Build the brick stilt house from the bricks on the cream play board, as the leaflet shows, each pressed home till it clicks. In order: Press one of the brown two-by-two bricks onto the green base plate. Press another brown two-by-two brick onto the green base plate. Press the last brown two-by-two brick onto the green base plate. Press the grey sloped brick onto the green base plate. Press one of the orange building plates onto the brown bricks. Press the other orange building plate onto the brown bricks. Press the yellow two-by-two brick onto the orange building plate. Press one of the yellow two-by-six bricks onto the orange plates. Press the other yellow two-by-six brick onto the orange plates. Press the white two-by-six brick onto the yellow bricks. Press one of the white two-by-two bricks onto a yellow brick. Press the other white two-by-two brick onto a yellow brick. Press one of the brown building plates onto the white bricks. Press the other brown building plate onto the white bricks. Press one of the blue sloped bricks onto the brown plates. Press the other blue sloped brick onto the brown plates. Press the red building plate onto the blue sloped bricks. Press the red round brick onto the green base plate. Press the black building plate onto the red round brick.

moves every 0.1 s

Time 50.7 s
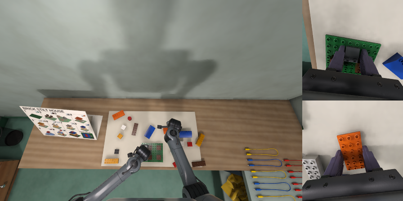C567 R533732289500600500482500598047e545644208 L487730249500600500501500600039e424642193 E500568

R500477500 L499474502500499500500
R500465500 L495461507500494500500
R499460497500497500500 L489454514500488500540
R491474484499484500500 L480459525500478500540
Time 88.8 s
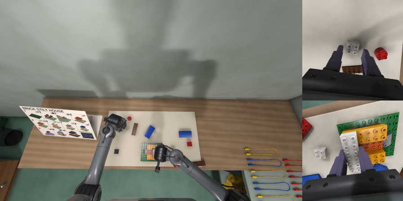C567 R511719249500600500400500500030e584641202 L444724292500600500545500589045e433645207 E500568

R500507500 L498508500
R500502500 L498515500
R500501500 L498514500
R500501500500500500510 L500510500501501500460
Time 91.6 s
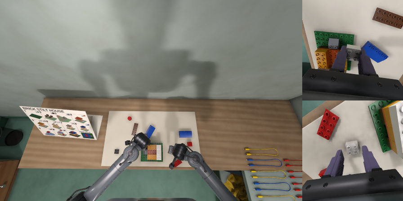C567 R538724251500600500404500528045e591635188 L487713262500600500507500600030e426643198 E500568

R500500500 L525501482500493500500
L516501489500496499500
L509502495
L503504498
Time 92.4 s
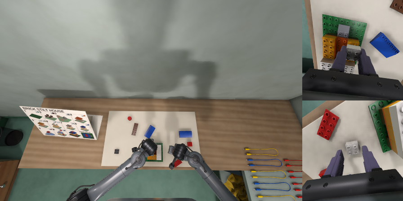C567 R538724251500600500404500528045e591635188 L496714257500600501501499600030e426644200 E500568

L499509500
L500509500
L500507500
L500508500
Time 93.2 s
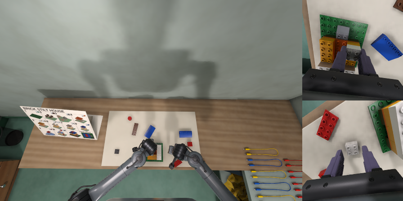C567 R537724251500600500404500528045e591635188 L495718257500600500501500600030e428644200 E500568

R501509500 L500505500
R501517500 L500502500
R501515501 L500501500
R500510500500500500460 L500501500500500500510
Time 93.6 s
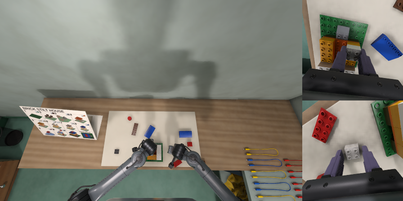C567 R538729251500600500404500528045e592636191 L495718257500600500501500600030e427644200 E500568

R500506500500500500460 L500501500500500500508
R500503500500500500460
hold
R500500500500500500460
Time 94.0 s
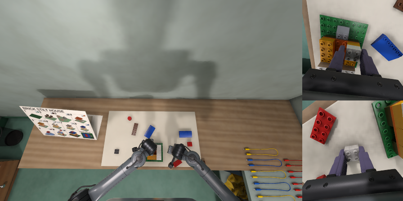C567 R538731251500600500404500528031e592636192 L495718257500600500501500600038e428644200 E500568

R500500500500500500469
hold
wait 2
L500489500
L499476501500499500500
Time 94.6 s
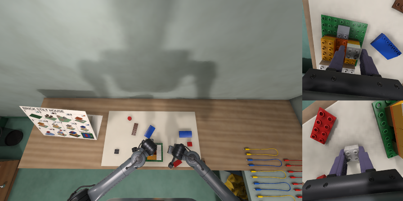C567 R538731251500600500404500528030e592636192 L495715257500600500500500600038e427644200 E500568

L495465505500494500500
R500498500 L489459510500488500507
R500488500 L480465518500479500500e492500505
R499475500 L473478525499470500500
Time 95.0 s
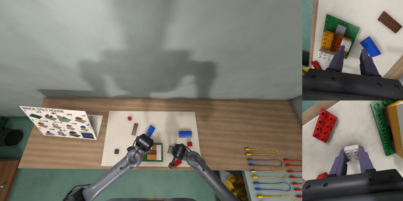C567 R538727251500600500404500528030e592636190 L489699263501600501476500597039e423643201 E500568

R493462499500499500500 L468493528499466500500
R485454497500497500500 L467505529500465501500
R468461493500494500500 L467515529500464501500
R451472490500491500500 L467520529500465500500
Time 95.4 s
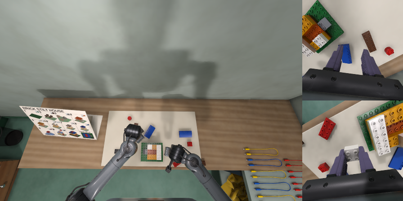C567 R527709248500600500402500522030e587636184 L474702275501600500429501571045e426644200 E500568

R442486488500489499500 L468525529500466500500
R439498486500489500500 L469528528500467501500
R445506488500490500500 L473528525500471501500
R453511490499491501500 L477527520501476501500
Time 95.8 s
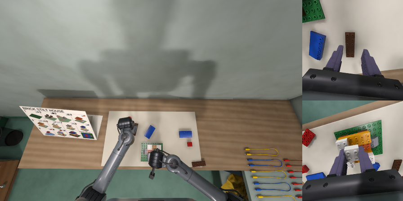C567 R505708243501600501400501507030e582641200 L463713285501600499406501535045e438645202 E500568

R467513492499494501500 L485523512501484501500
R481512495500497501500 L492516507500491500500
R492509498 L497509503500496500500
R498506500
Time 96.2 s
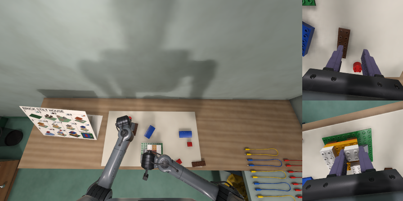C567 R495714241500600501400500501030e577643207 L458720289500600500402500519045e444645205 E500568

hold
L500500500
hold
hold
R500504500
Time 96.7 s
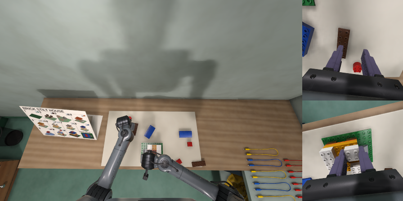C567 R495714241500600500400500501030e577643207 L458720289500600500402500519045e444645205 E500568

R501508500500499500500
R501508501
R500507500
R499509499
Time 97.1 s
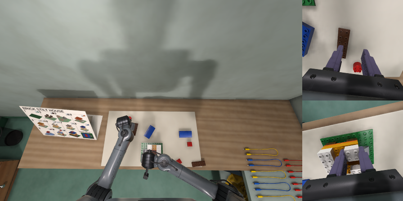C567 R495717241500600500400500500031e576643208 L458720289500600500402500519045e444645205 E500568

R500512499e501500510
R500513499
hold
hold
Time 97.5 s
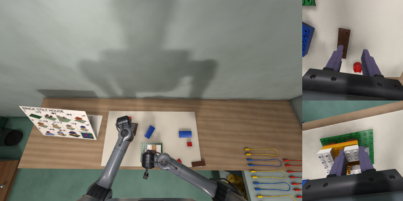C567 R495717241500600500400500500031e576643209 L458720289500600500402500519045e444645205 E500568

R500506500
R500501500
R500497500
R500494500
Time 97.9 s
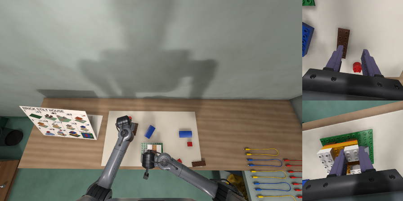C567 R495716241500600500400500500030e577643209 L458720289500600500402500519045e444645205 E500568

hold
hold
hold
R499502500
R499504499
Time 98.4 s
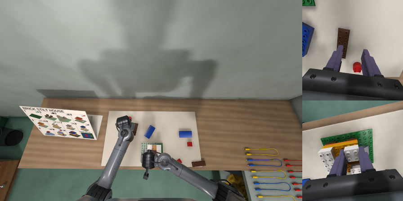C567 R495716241500600500400500500030e576643209 L458720289500600500402500519045e444645205 E500568

R500505499
R500505500
R500508501
R500511500
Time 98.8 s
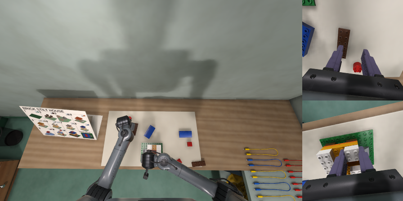C567 R495718241500600500400500500030e576643210 L458720289500600500402500519045e444645205 E500568

R500510500
hold
hold
R500505500
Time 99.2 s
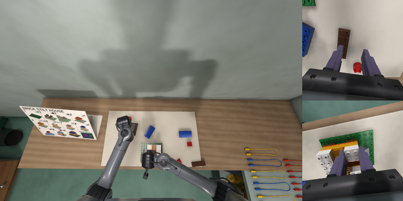C567 R495718241500600501400500500030e576643210 L458720289500600500402500519045e444644205 E500568

R500502500500500500510
R500501500500500500508
hold
hold
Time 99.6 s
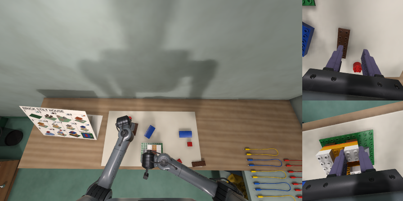C567 R495718241500600501400500500037e577643210 L458720289500600500402500519045e444645205 E500568

hold
hold
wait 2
R500488500 L509503500
R501475500 L518506500
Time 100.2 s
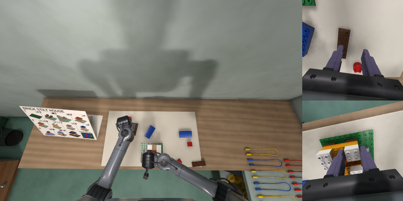C567 R495716241500600501400500500038e577643209 L459721289500600500402500519045e444645205 E500568

R506463499500503500500 L519508500
R513457498500507500507 L514508501
R530465496500514500500 L507505501
R548479494500522499500
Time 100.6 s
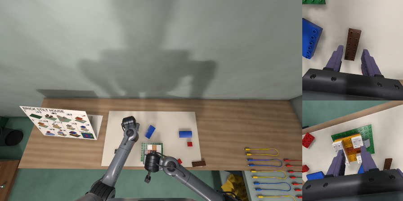C567 R502700240499600501401499512038e580641196 L465724290500600500402500519045e447644207 E500568

R557493492500526499500
R558502492500528500500
R558509492500528500500
R557513492500527500500
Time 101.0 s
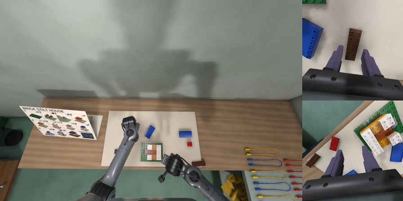C567 R527700237499600500414499551045e596630180 L465724290500600500402500519045e447644207 E500568

R556515493500527500500
R555517494500526499500e486477455
R554520494500526499500e471483460
R555521495501526499500e456489466
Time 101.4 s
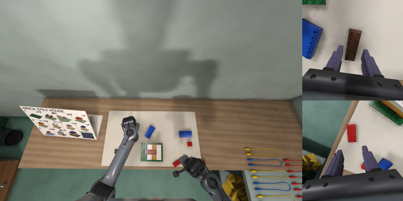C567 R552707235500600500441500581045e588620159 L465724290500600500402500519045e447644207 E500568

R555523492500526500500e450497478
R553524492500525500500e456505493
R548523494500523499500
R539522494500519499500
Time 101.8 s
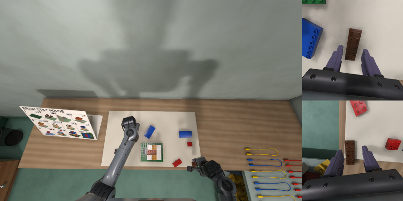C567 R575718232500600500476500597045e568622154 L465724290500600500402500519045e447644207 E500568

R527518496500513500500
R516513498500508500500
R507508499
hold
